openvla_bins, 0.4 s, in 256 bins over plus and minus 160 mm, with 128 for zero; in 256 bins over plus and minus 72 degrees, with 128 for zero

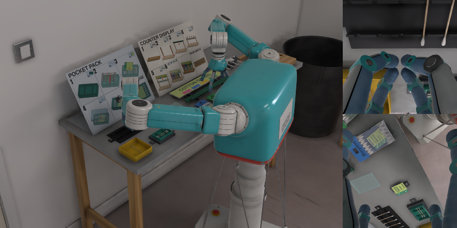R 208 -146 2094, 0 84 54, -46 48 -75, 126, tips 0 -73 123, 72 0 123, 0 72 123, -72 0 123. L -173 57 2027, 0 84 54, -4 -54 84, 10, tips 0 11 123, 11 0 122, 0 -12 123, -11 0 123. Base. Camera 2000, 0 -84 -54

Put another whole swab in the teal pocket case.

128 128 128 128 128 128 255 128 128 128 128 128 128 128 128 128 128 128 128 119 110 163 128 128 128 22 128 128 127 128 128 128 128 128 127 128 128 128 128 128 128
